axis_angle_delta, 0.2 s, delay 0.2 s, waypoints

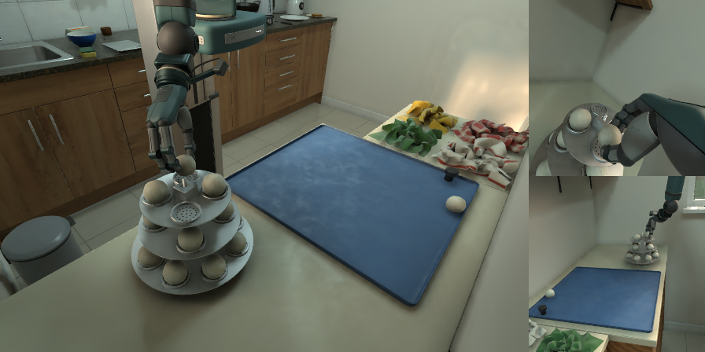R 339 -449 190, 33 -10 -94, 17 -97 17, 33, tips 15 20 124, 21 69 125, 4 67 125. Base. Camera 701 -770 494, -40 70 -59, 85 52 3

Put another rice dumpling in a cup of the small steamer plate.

position: -0.1 0.0 -0.2; rotation: -0.17 -0.41 0.90 0.9; gripper: 1.9; thumb: 0.0 0.3 0.0; index: 0.0 -0.2 0.0; middle: 0.0 0.1 -0.1
base: 0.0 0.0 0.0
